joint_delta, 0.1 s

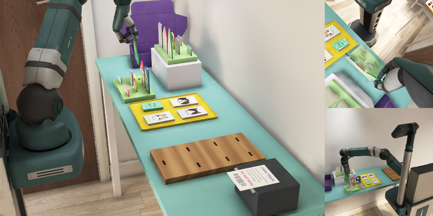R joints -56 39 61 80 -126, 430 480 184, 60 2 -80, -80 -3 -60, 0, tips 15 47 121, 18 60 109, 6 44 74. Torso joints 478. Base. Camera 85 -1108 714, 24 86 -45, 96 -28 -4

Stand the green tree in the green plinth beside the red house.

R500508541452500500t502507497i500497499m500500500 B500500500
